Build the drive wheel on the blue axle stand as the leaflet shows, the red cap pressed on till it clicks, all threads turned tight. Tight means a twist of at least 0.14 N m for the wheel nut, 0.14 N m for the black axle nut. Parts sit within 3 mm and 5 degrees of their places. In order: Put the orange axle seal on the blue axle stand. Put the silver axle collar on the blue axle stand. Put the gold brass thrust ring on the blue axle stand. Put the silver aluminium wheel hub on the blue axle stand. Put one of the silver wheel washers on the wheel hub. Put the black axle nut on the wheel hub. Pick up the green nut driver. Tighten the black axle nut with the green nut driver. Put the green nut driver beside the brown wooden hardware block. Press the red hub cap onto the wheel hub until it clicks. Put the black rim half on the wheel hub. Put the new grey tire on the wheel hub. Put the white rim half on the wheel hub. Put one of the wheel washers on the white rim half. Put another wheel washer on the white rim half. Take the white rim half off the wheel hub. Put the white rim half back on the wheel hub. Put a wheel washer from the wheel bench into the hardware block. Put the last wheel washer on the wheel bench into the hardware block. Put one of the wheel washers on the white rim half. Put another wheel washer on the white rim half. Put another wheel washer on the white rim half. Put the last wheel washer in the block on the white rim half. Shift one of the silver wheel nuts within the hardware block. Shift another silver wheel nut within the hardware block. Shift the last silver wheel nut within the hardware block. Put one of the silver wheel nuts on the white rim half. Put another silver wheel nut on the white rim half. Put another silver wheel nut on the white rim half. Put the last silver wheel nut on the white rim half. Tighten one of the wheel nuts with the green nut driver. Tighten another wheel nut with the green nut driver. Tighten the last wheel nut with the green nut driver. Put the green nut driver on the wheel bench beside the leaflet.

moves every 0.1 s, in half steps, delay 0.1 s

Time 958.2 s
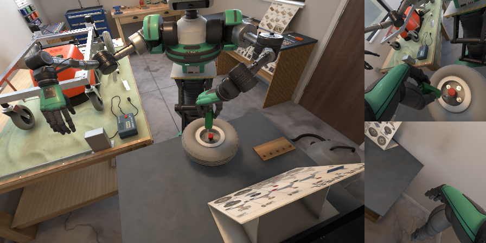C543 R387599367500600500539500408095t515492624i521602626m504602625r488603622l473600604e393586461 L517605370500600500578500438020t524472624i524436626m505437625r490458556l478458551e578565421

Lt501500500i500499500m500500499r501501500
Lt501501500m500499500
Lt500502500i500498500m500498500
Lt499502500i500498500m500498500
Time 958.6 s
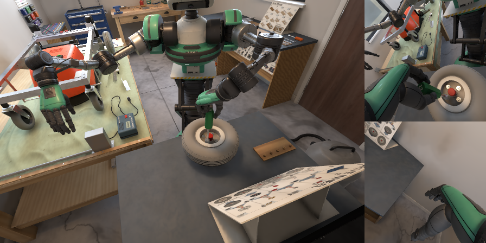C543 R387599367500600500539500408095t515492624i521602626m504602625r488603622l473600604e392586461 L517605370500600500578500437023t526473624i524434626m505436625r491459556l478458551e577565421

Lt498504500i500495500m500495500r500500501
Lt494508500i500492499m501490500r500501504l500501501
Lt493505500i500494499m501492500r500502504l500502505
Lt493503500m501496500r499501506l500501504
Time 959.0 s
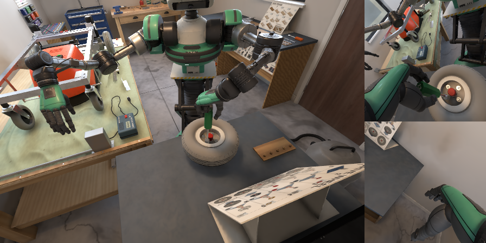C543 R387599367500600500539500408095t515492624i521602626m504602625r488603622l473600604e392586461 L517605370500600500578500437037t522479624i524428625m506428625r491459559l478459552e577565421

hold
Lt497500500r500499503l501501503
Lr500500502
Lr500500502l501501503
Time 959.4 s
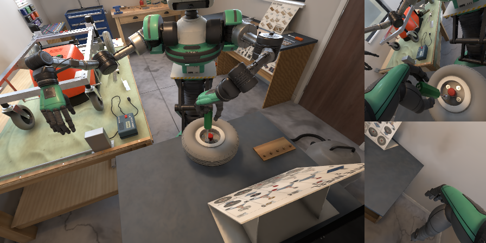C543 R387599367500600500539500408095t515492624i521602626m504602625r488603622l473600604e392586461 L517605370500600500578500437040t516481624i524426625m506426625r490460564l479461557e577565421

Lr500500502
L500500500500498500500
L500500500500468500500l500500501
L502498500500428500500
L504496500500404500500e601496543
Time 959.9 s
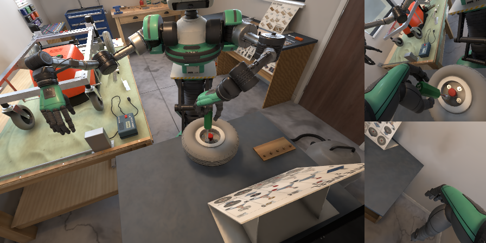C543 R387599366501600500539500408095t515492624i521602626m504602625r488603622l473600604e392586461 L517606370501600500586499449040t515481624i524426625m506426625r490460566l479461559e580566421

L502496500500398502500
L500496502500396502500
L498498502500396502500e563468543
L498496500500400502500
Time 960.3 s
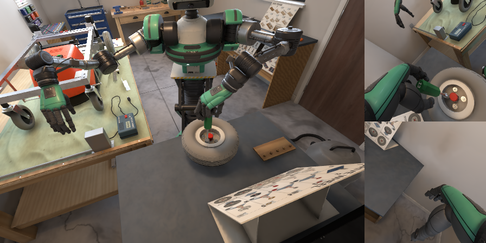C543 R388599367500600500539500408095t515492624i521602626m504602625r488603622l473600604e393586461 L517605370501600500598499520040t515481624i524426625m506426625r490460566l479461560e598564429

L498498500500402502500
L498498502500402502500
L498498502500402502500
L500498500500426502500e484468496
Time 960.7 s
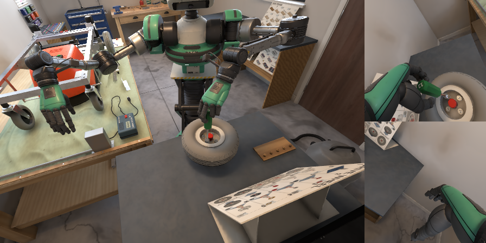C543 R387599367500600500539500408095t515492624i521602626m504602625r488603622l473600604e392586461 L517605370500600501562499578040t515481624i524426625m506426625r490460566l479461560e604556434

L500498498498464500500
hold
hold
hold
